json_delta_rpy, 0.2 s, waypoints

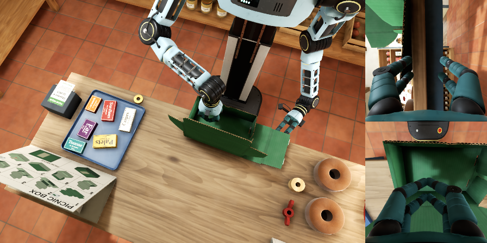R 410 -53 982, 1 4 -100, 0 100 4, 0, tips 19 -3 129, 19 6 131, -19 6 131, -19 -3 130. L 334 260 827, 92 -39 -6, -5 3 -100, 52, tips 18 34 131, 19 -35 131, -19 -35 131, -19 34 131. Base. Camera 797 9 1960, -31 -15 -94, -35 94 -3

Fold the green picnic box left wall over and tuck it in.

{"right": {"position": {"x": 2.2, "y": 74.5, "z": -0.1}, "rotation": {"roll": 2.5, "pitch": 0.1, "yaw": 0.0}, "thumb": {"thumb_x": 0.0, "thumb_y": 23.1, "thumb_z": -15.5}, "index": {"index_x": 0.0, "index_y": -36.5, "index_z": -28.5}, "middle": {"middle_x": 0.0, "middle_y": -36.8, "middle_z": -28.8}, "ring": {"ring_x": 0.0, "ring_y": 35.5, "ring_z": -28.2}}, "left": {"position": {"x": 0.5, "y": 0.7, "z": -0.8}, "rotation": {"roll": 0.0, "pitch": 0.0, "yaw": 0.2}, "thumb": {"thumb_x": 0.0, "thumb_y": -0.1, "thumb_z": -0.1}, "index": {"index_x": 0.0, "index_y": 0.2, "index_z": 0.0}, "middle": {"middle_x": 0.0, "middle_y": 0.6, "middle_z": 0.0}, "ring": {"ring_x": 0.0, "ring_y": 0.1, "ring_z": 0.0}}, "base": {"forward": -0.1, "left": 0.0, "turn_left": 0.0}}
